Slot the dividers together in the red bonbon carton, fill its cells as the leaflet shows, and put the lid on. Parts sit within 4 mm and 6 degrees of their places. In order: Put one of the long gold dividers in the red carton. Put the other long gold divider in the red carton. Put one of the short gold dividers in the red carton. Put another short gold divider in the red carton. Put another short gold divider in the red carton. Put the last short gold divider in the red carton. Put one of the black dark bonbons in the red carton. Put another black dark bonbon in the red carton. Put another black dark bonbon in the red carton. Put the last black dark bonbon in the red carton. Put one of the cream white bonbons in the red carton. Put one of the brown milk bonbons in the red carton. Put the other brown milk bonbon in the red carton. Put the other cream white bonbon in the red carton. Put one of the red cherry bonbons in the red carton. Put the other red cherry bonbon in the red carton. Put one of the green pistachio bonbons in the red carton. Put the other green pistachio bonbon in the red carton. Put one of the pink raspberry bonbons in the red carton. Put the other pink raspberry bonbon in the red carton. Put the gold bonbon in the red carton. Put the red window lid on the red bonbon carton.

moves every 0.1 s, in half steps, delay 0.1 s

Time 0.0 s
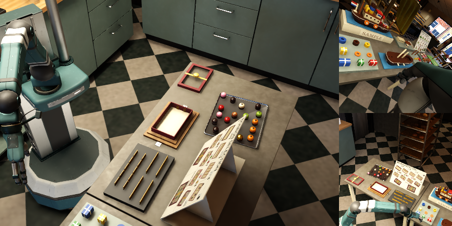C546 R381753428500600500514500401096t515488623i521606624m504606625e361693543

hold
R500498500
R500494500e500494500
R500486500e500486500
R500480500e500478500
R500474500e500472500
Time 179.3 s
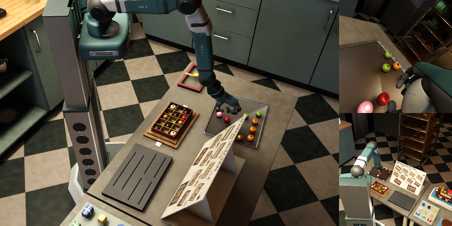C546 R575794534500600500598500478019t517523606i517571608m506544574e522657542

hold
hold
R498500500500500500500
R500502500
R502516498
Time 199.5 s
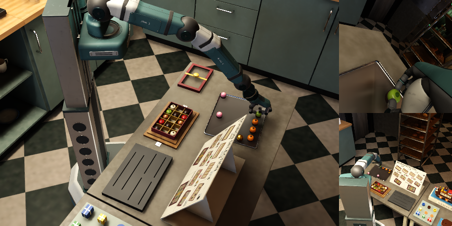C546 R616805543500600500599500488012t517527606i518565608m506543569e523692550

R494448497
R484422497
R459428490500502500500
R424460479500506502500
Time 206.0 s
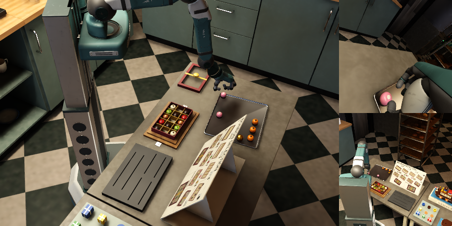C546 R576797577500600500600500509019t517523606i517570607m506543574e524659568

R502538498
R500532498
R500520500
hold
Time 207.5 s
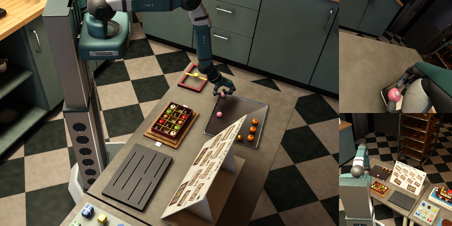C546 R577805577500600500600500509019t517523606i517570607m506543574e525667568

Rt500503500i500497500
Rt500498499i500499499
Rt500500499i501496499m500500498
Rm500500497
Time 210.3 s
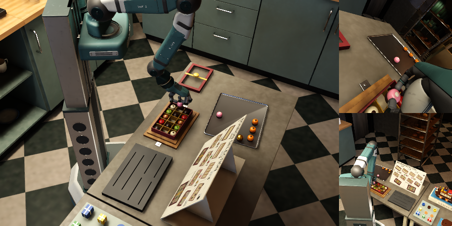C546 R520792546500600500597500477012t517527606i517564608m506544567e522657541

R500528500
R502522502
R504514504500498500500
hold
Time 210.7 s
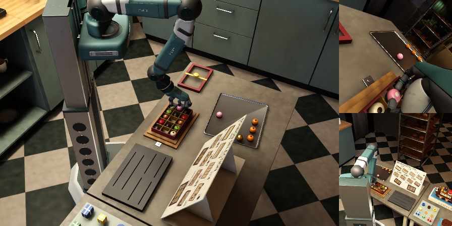C546 R520798546500600500597500477012t517527606i517564608m506544567e523663541

Rt500501499i501496498
hold
hold
Rt500501500i500498499
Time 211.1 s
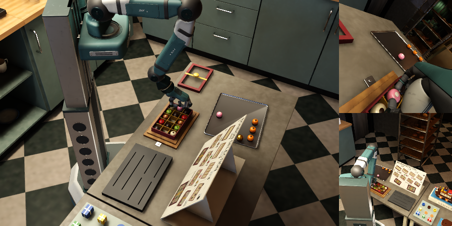C546 R521799546500600500598500478012t517527607i518564608m506544567e523663542

Rt500501500i499500500
Rt500498500i500502500
Rt499495499i499505500
Rt499494500i499505500
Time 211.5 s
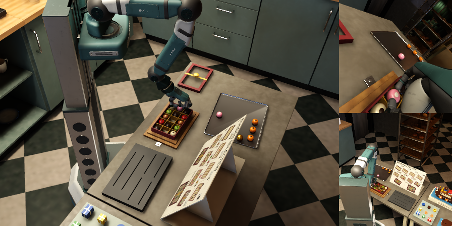C546 R521798546500600500598500478012t517527607i517565608m506544567e523663542

Rt499498500i499505500m500499503
Rm500499505
Rt500501500m500500506
R500490500
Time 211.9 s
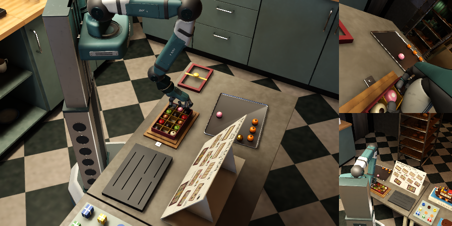C546 R521798546500600500598500478019t516523607i517571608m506543569e523663542

R500474500m500500503
R520466498
R557468493500498500500
R587478490500496500500
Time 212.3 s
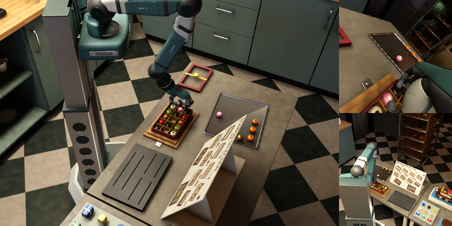C546 R522794546500600500598500478019t517523607i517571608m506544574e522658542

R603490490500496500500
R609496490500496500500
R611498490
R612500488500498498500
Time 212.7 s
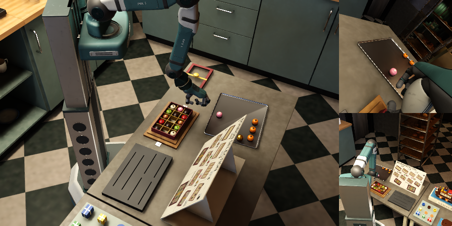C546 R543791544500600500598500481019t517523607i517571608m506543574e521651544

R610502488500498498500
R585514494500498500500
R546530498500498500500
R516530499
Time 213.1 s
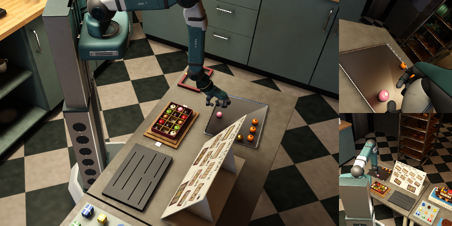C546 R565793542500600500598501482019t517523607i517571608m506543574e522653546

R502516500
hold
hold
hold
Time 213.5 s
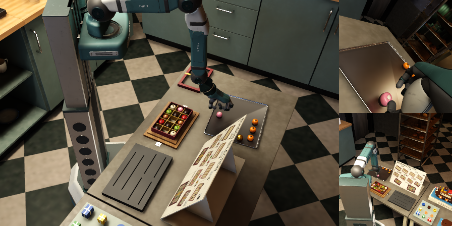C546 R567797542500600500598500483019t517523607i517571608m506543574e523657546

R500518498
R502534496
R504538496
R502534498
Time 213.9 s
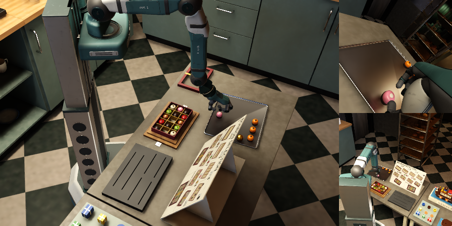C546 R567800542500600500598500483019t517523607i517571608m506543574e523661546

R498520500
hold
hold
hold
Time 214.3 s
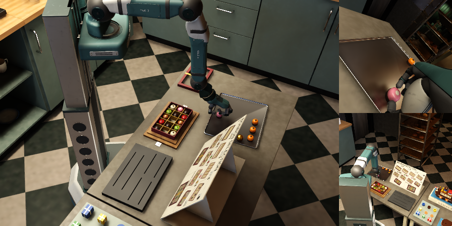C546 R568805542500600500598500483019t517523607i517571608m506543574e524665545

Rt501506500i501493500
Ri501497499
Rt500503499i500497498m500500498
Rt500507500i500494500m500500501
Ri500495501m500500501
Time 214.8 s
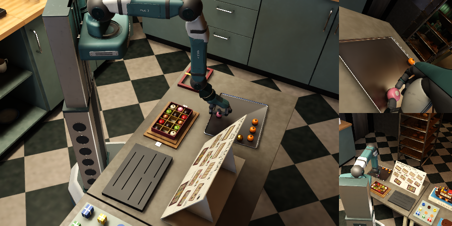C546 R567805542500600500598500483012t517528607i517567607m506543574e524665545

Rt500501500i500501500
Rt500498498i500499498m500500498
R502504500t500498498i501498498m500500497
Rt501501499i501495499m500500497
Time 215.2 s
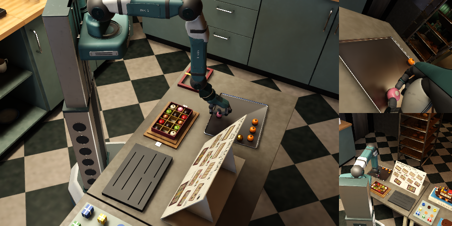C546 R567805542500600500598500483011t517529607i517567608m506543574e524665545

Ri500497499m500500497
R498500500m500500497
Rt500503499m500500497
R500498500m500500497
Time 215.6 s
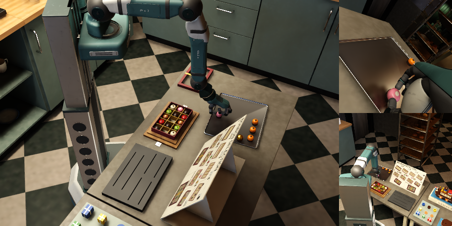C546 R568805542500600500598500483012t518528606i517565607m506543570e524665545

R500484500
R500466500
R496440498
R485426493500502500500
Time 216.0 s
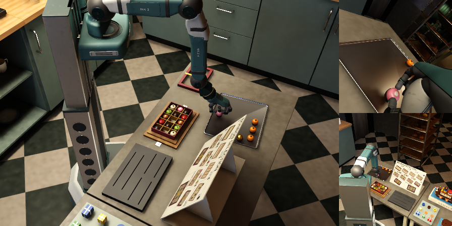C546 R568801542500600500598500483011t518528606i517565607m506544567e524662546

R456442480500506500500
R425468467500512500500
R409488459500514500500
R406496457500516500500
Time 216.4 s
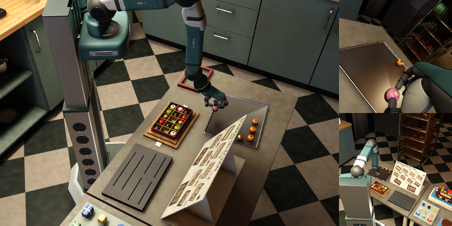C546 R559789538501600500598499478011t518528606i517565607m506543567e520649542

R404498457500518502500
R404498455500520502500
R404498455500520500500
R404498455500522500500
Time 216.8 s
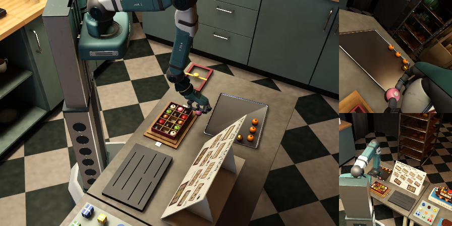C546 R538789529500600500594500465011t518528606i517565607m506543567e517648532

R404498455500524502500
R404500455500526502500
R404502455500528500500
R410504457500528500500
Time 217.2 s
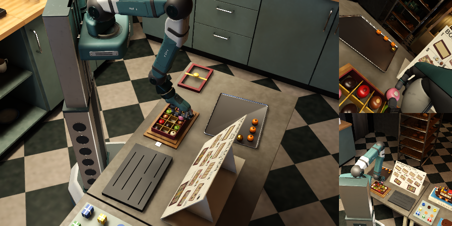C546 R518788520500600500586500449011t518528606i517565607m506543567e511650519

R429508467500522502500i501497499m500501499
R452514477498514502500
R475522486498508500500
R491528493
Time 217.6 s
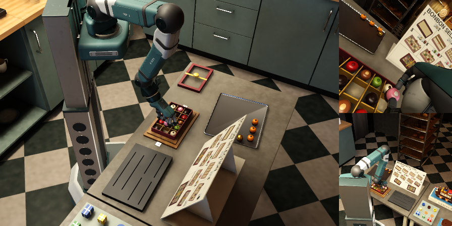C546 R504789513500600500577500437011t518528606i518565607m506544567e505655507

R498530498
R500528498
R502524500
R504518502500498500500
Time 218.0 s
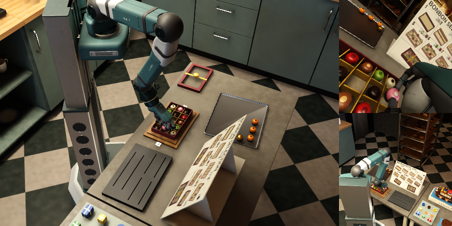C546 R502796512500600500576500435011t518528606i518565607m506544566e504662505

R504510502
hold
hold
hold
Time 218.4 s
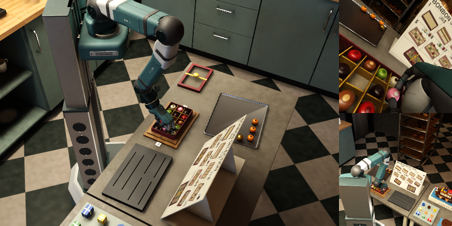C546 R503799512500600500576500435011t518528606i518565607m506544566e505665505

Rt500501500i500498500
Rt501500500i500499500
Rt500498500i500502500
Rt500495501i500505500
Rt499495500
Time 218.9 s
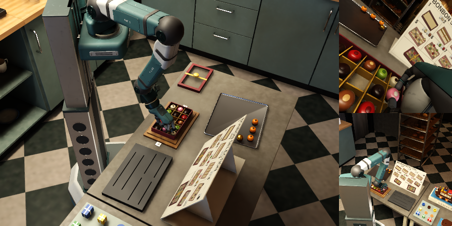C546 R503798512500600500576500435012t518528606i518565608m506544566e505665505

Ri499503500m500499504
Rm500499505
Rm500500506
R500490500m500500504
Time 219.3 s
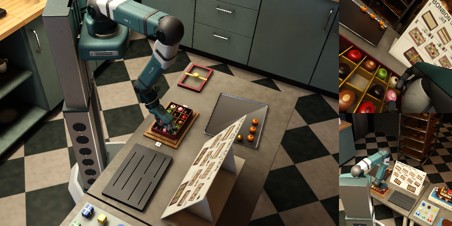C546 R503798512500600500576500435019t517523606i517570608m506543569e505665505

R500474500m500500503
R520464498502496500500
R558468497502492498500
R591478498502488498500
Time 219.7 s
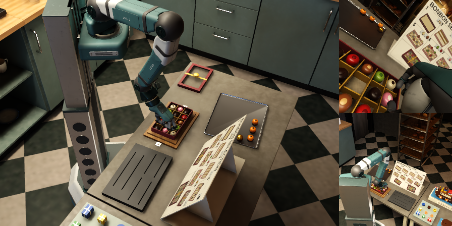C546 R503795512500600500577500436019t517523606i517570608m506543573e505659507

R607490498502486498500
R613498496504488498500
R615498497504490496500
R615498497504492496500
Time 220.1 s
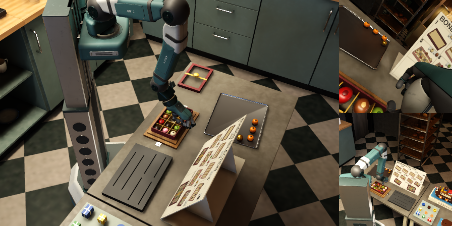C546 R526791511502600502583500444019t517523606i517570608m506543574e510652516

R615498497502492496500
R615500495502494496500
R613500492504496498500
R613500491504496498500
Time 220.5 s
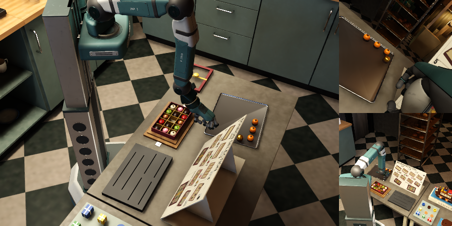C546 R547791511503600505585500448019t517523606i517570608m506543574e514651523

R614498487
R612500482502498496500
R608502482
R586514486
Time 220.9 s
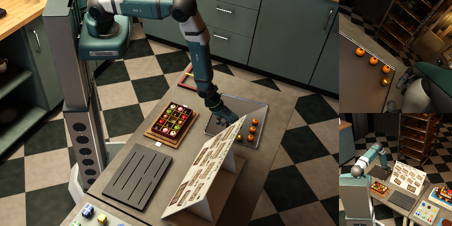C546 R572791508504600507587500450019t517523606i517570608m506543574e517657527

R547530490500500498500
R516532496
R504516500
hold
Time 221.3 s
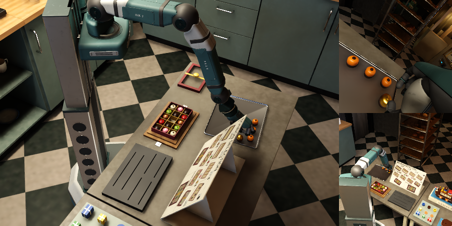C546 R587796506504600509587500451019t517523606i517570608m506543574e519666528

hold
hold
R500518498
R500534496
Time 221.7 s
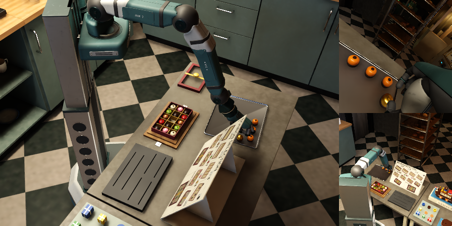C546 R587797506505600509587500451019t517523606i517570608m506543574e519667528

R498540498
R500534498
R500520500
hold
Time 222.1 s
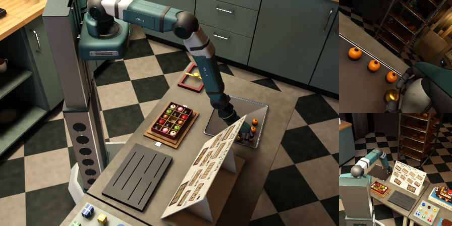C546 R587804505505600508587500451019t517523606i517570608m506543574e519674528

hold
hold
Rt500511500i501490500
Rt500502499i500498499
Rt500503500i500497500
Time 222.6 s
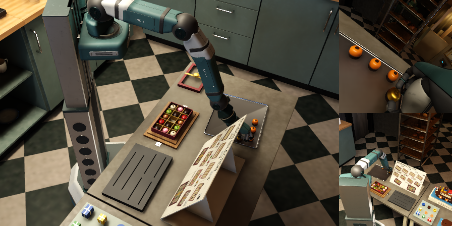C546 R587805506505600508587500451016t517525607i517568608m506543574e519675528

Rt500498499i500499499
Rt500500499i501496499m500500498
Rm500500497
Rt500501500m500500497
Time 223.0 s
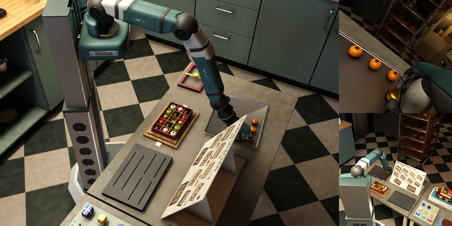C546 R587805506505600508587500451013t517526606i518565607m506543574e519675528

Rt500502500i500498500m500500497
Rm500500497
Rt500502499i500497499m500500497
R500492500m500500497
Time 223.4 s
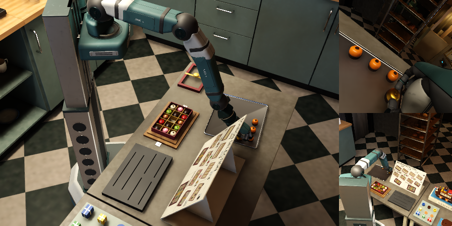C546 R587805506505600508587500451012t517527606i518564607m506544569e519675528

R500474500
R496448500
R486426505
R459430512
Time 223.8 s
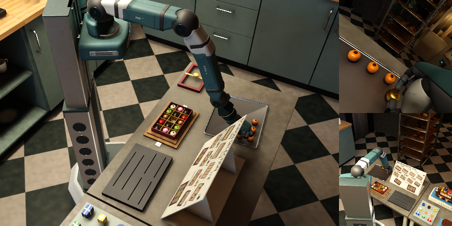C546 R587799506505600508587499451012t517527606i518564607m507544567e519669528

R425460525502502500500
R403484533
R392496534500502502500
R390500534500502502500
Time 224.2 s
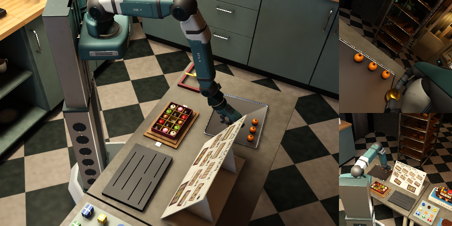C546 R573789510506599508586499449011t517527606i518564607m507544567e517654528

R392500534502504502500
R392498534
R392500534500504500500t500502500i500498500m500501500
R392500534500504500500t500504501i500498501m500500508
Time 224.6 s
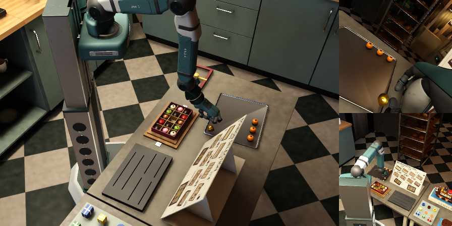C546 R550788517505599508585500448009t517528605i518561606m507544567e515649527

R392500534500504502500
R394500534500504502500t500504501
R394502534500506500500t500501500i500499500m500500501
R421504525i500500501m499500500
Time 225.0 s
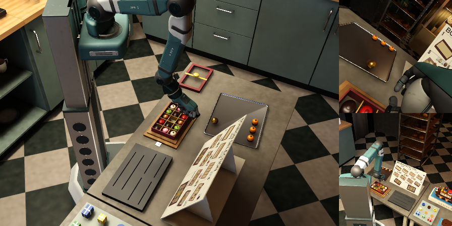C546 R529788523506600508584499445005t517532606i518560607m507543573e514650524

R465504511t500501499i500498500m500500499
Rt501500500i500499500m500500501
R500500500502500502500t500501500i500501500
Ri500501500
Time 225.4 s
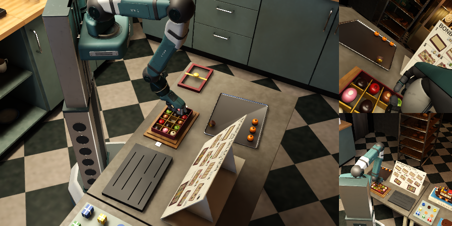C546 R516788527506600508583499444002t517533606i518559608m506543574e514654523

hold
B500500500
hold
hold
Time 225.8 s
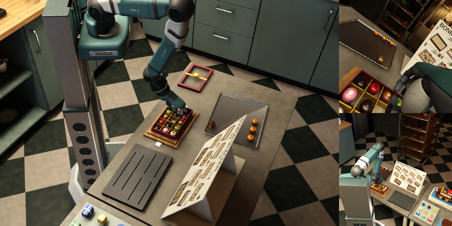C546 R516788527506600508582500443002t517534606i518560608m506543575e514653523

hold
hold
R500496500t500499500i499502500
R500482500502502500500t499487501i498513500
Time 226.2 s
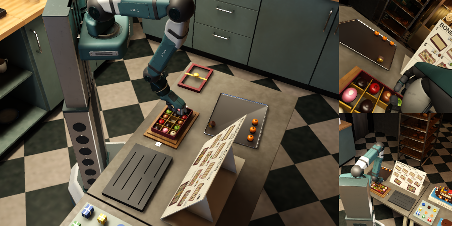C546 R516788527506600508582500443002t517534606i518560608m506543575e514653523

R502468500504504500500t498482504i497520503
R508474499510514499500
R514488497518524498500t499491502
R520496498522528498500t499495500
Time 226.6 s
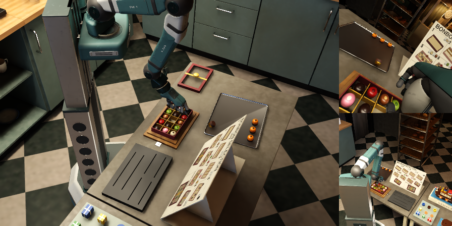C546 R517784527506599512580502440027t516518609i516577610m506543575e513647523

R520500498522530498500
R518500498522530498500
R518500498522530498500t500499500
R518502498522530500500
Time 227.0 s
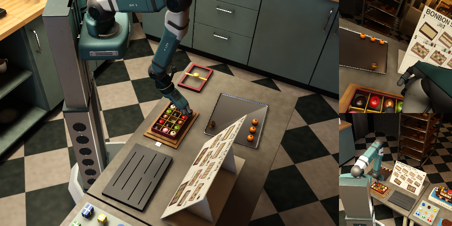C546 R521783527511596524567511426032t515514609i515580611m506543575e512644524

R518502498520530500500
R518500498520532500500
R518500498520532500500
R520502498520532500500
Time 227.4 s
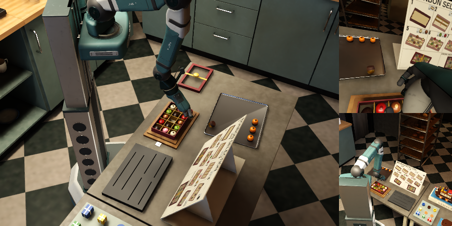C546 R526783528520591537546525415033t515513609i515580611m506543575e512642525

R520502500520532500500
R518500500518532500500
R518500500518532502500
R518502498518532502500
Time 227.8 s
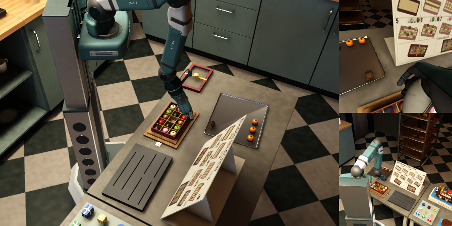C546 R530783528530584544525538411033t515513609i515580611m506543575e512641527

R520502498518532502500
R518502500518532504500
R518500500516532503500
R518500502516534503500
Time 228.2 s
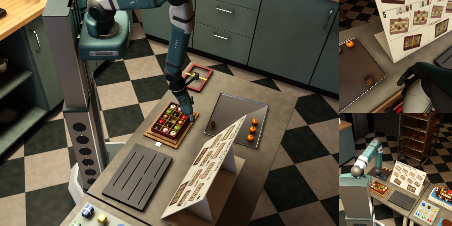C546 R535784528538580547505549413033t515513609i515580611m506543575e512641528

R520500502516534503500
R520500502514534503500
R522500500514534503500
R520502502514534505500
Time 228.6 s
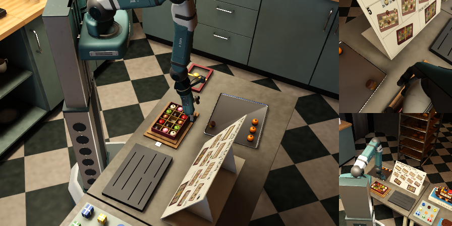C546 R540783528549575545480560422033t515513609i515580611m506543575e513640531

R520502502514534505500
R520500502512534505500
R522500502511534507500
R522500504511534507500
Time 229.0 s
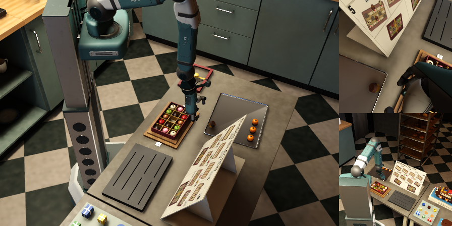C546 R544784529558572538459566437033t515513609i515580611m506543575e514640533

R522500504509536507500
R522500504509536507500
R522500504509534507500
R522500502507534509500
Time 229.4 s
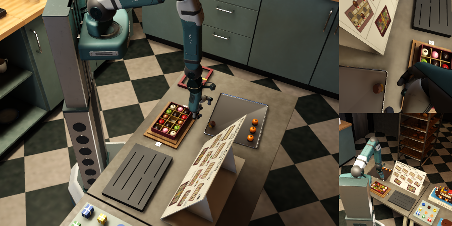C546 R549784529562573529443567453033t515513609i515580611m506543575e515640536

R522500502507536509500
R524498504507536509500
R524498504505536509500
R522500504505534509500
